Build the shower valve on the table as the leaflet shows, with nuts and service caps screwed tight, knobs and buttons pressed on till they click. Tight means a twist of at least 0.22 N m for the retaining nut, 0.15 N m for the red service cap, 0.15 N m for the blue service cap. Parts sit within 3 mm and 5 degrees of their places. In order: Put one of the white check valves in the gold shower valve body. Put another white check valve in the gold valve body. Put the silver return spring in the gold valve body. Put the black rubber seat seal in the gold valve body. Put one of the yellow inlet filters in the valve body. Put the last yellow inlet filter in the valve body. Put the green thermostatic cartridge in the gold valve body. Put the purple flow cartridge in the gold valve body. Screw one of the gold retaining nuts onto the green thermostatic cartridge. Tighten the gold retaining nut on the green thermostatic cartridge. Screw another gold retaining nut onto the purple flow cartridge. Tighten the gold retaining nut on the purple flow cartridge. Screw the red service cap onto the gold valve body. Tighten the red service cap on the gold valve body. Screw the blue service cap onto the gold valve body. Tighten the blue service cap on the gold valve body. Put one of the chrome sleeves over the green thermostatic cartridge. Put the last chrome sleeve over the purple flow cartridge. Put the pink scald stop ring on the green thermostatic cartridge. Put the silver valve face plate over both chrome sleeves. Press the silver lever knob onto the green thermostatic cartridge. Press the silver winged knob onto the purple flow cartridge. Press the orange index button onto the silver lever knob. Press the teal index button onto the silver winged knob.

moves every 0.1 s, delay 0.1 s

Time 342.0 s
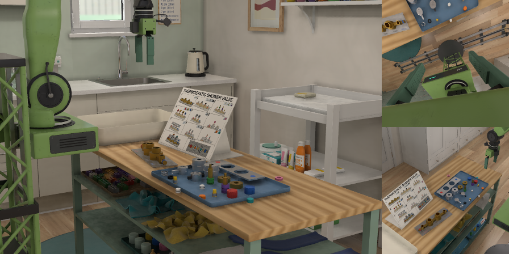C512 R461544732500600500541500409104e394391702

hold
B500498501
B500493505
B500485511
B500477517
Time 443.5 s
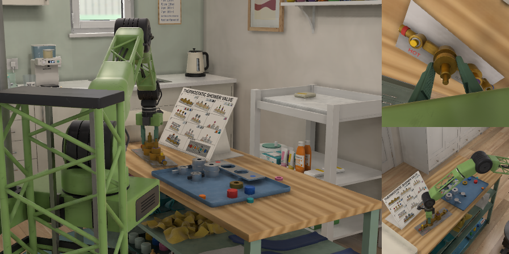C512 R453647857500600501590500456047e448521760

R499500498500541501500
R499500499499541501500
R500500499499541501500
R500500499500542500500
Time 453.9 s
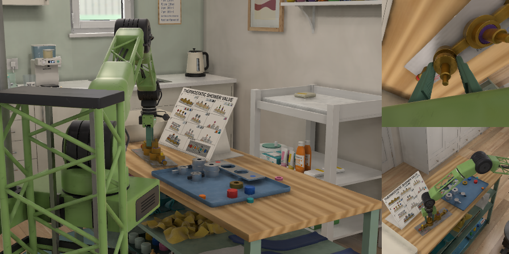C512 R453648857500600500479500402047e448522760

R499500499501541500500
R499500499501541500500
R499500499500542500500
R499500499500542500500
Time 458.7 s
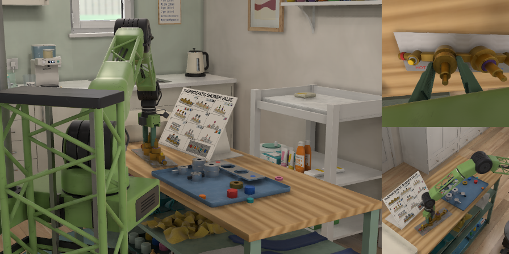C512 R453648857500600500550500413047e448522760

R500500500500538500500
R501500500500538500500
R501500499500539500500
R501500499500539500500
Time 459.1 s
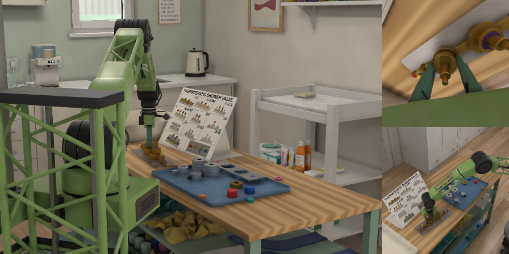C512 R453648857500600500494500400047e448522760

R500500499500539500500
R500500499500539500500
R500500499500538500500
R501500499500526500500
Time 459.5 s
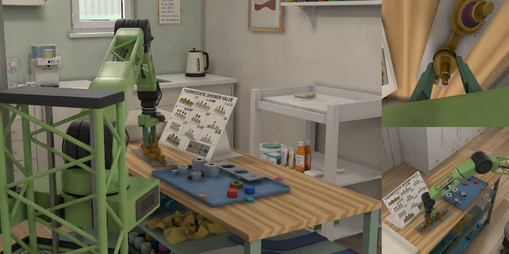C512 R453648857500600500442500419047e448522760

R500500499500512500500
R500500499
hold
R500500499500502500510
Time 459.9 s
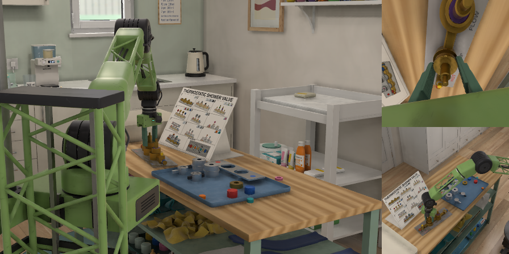C512 R453648857500600500435500424047e448522760

R499500499500502500506
hold
hold
hold
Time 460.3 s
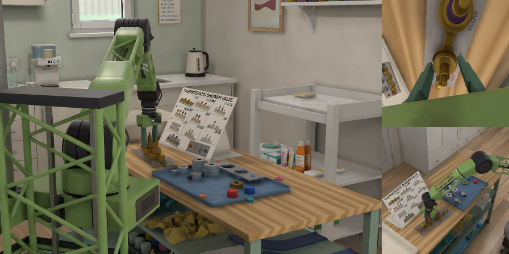C512 R453648857500600500433500425053e448521760

hold
R500487500500499500500
R501473499500497500500
R504457495500492500500
R508451489500487500500
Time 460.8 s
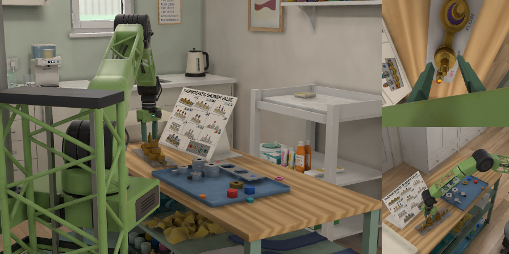C512 R454638856500600500438500422053e448514757

R517453477500484500500
R525463466500483500505
R532480458499482500500
R534494453499480500500
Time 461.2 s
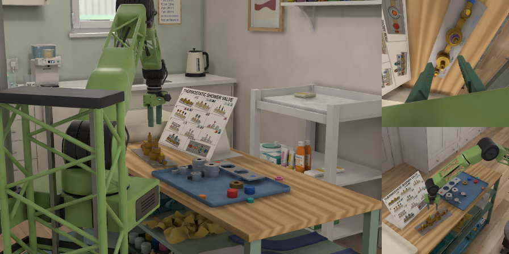C512 R464622843500600501460501409058e454495746

R535504451500479500500
R536507451500479500500
R536508451499479500500
R536508451499478500500
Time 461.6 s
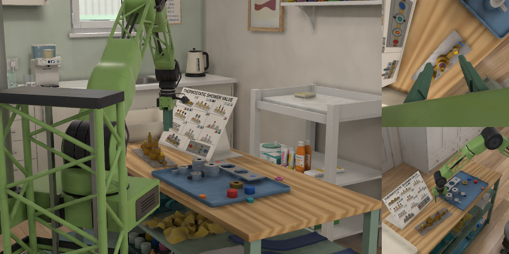C512 R479625822500600501491501400058e464484737

R536507451499478500500
R535508451499478500500
R535508452500477499500
R536508452500477499500
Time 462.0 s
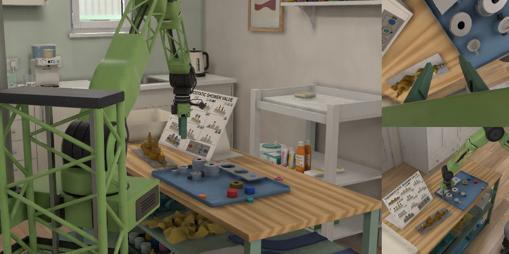C512 R495628801500600501525501403058e475476729

R536507452499477500500
R535508451499478500500
R535508451499478500500
R535507451499478500500
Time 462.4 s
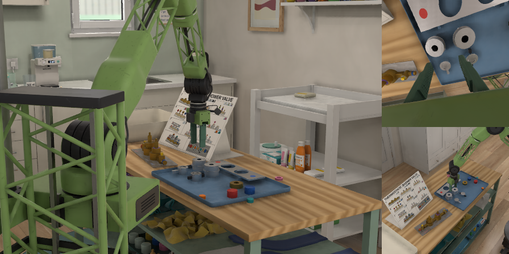C512 R510631779500600500555500417058e487471720

R536508452500479500500
R535508452500479500500
R535509451499480499500
R535510452499481499500
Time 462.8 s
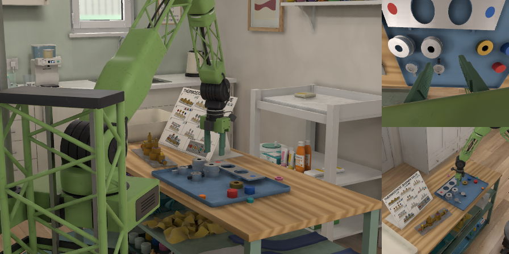C512 R526635759500600500579500438058e500469712

R534513454500482500500
R531517458500484500500
R524523468499487500500
R516526478499490500500
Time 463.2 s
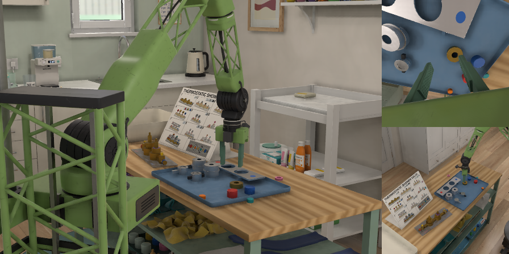C512 R539642741500600500591501459058e514472706

R508524489500494500500
R503518496500497499500
R500509499
hold
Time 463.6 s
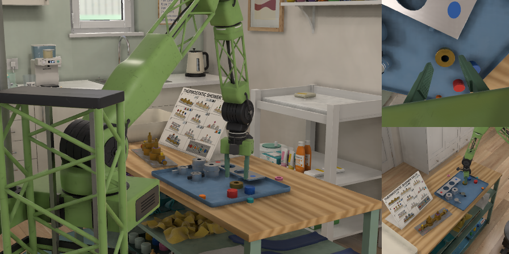C512 R541650738500600500594500465058e519477708

hold
hold
R500508501
R500514501
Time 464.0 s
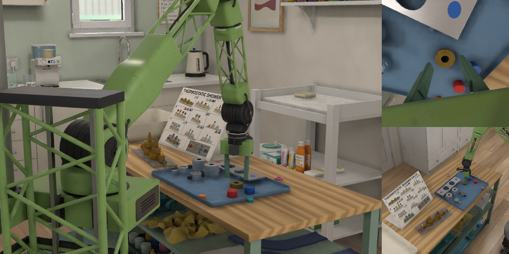C512 R541651738500600500593500464058e520478709

R501517501
R500513501
R500509501
R500507500
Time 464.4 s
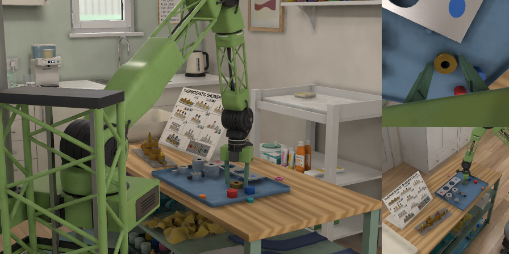C512 R541657739500600500593500464058e522483712

R500504499
hold
hold
R500500500500500500479
hold
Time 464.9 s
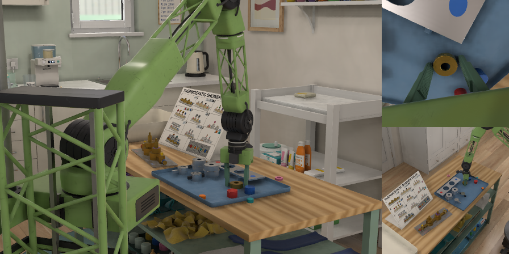C512 R541658738500600500593500464058e522484712

hold
hold
hold
hold
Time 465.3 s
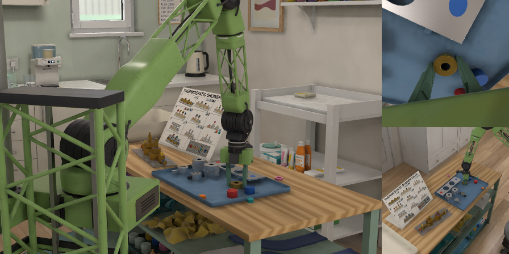C512 R541658738500600500593500464048e522484712

hold
hold
R499487502500497500500
R496474506500492500500
R485466518500482500500
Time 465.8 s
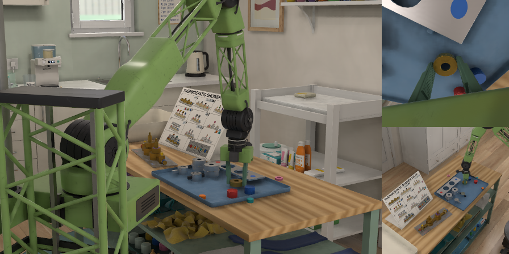C512 R540653739500600500595500469047e519480710

R474467532500473500500
R466473542500467500500
R463480546500463500500
R462486549500461500500
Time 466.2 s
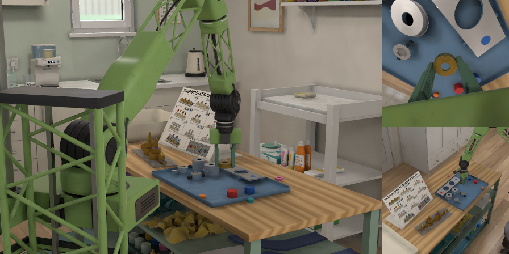C512 R527641756500600500599500517047e503473714

R461487549500459500500
R461488548500458500500
R461489549500457501500
R461489549500456501500
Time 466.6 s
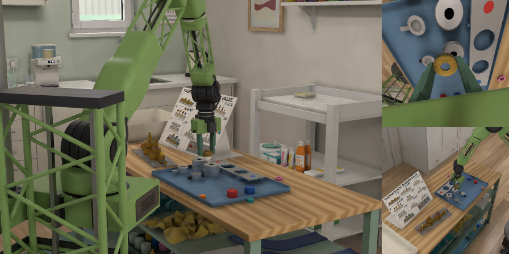C512 R510636777500600500570500572047e488473722

R462488548501455500500
R461488548501456500500
R461488549500456500500
R461489549500456500500
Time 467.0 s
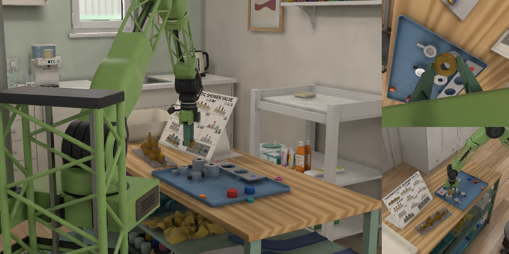C512 R493631798500600500510500600047e474476729

R462489549500457500500
R462488548501459500500
R461489548501460501500
R462492548500463501500
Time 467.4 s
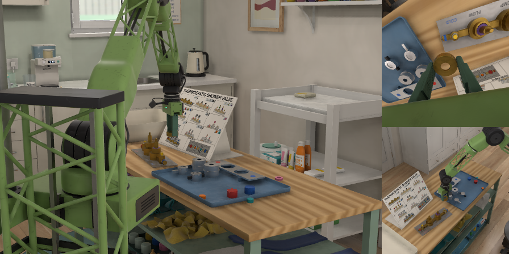C512 R476626819500600500449500586047e462482736

R464498546500467500500
R470509538501473500500
R478517527501479500500
R489520515501487500500
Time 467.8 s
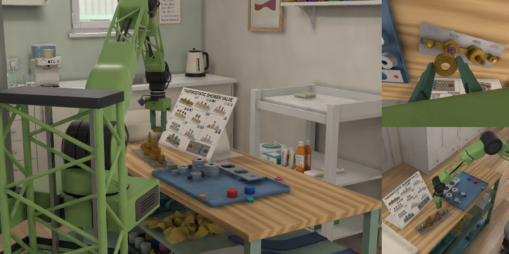C512 R463628835500600500418501558047e454493745

R496518505501494500500
R500509501501498500500
R500503500500499500500
hold
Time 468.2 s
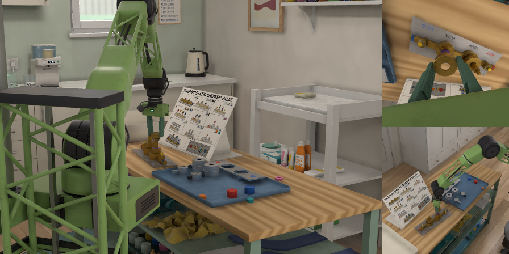C512 R462633837500600500415500553047e453497747

hold
R500507499
R500514499
R500516499
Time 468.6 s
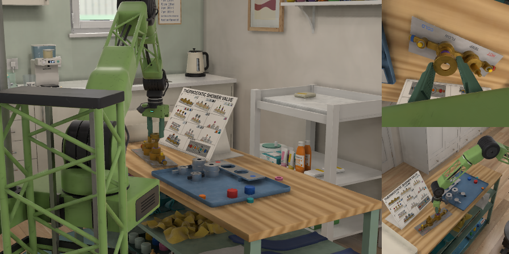C512 R462636836500600500415500553047e453498748

R500513500
R500510500
R500509500
R500505500500496500500
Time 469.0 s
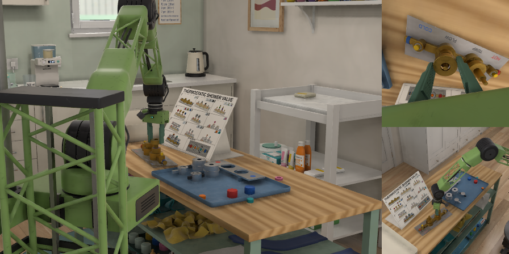C512 R462641836500600500415500553047e453501750

R500503500500492500500
R500502500500490500500
R500501500500489500500
R500501500500490500500
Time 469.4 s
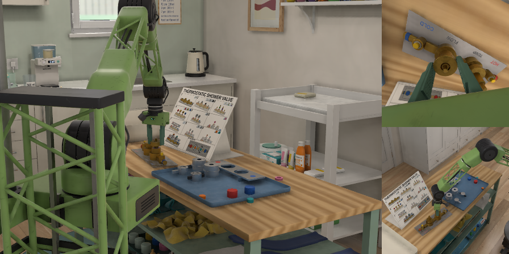C512 R462642836500600500408500540047e454502750

R500501500500491500500
R500502500500492500500
R500502500500495500500
R500501500500498500500
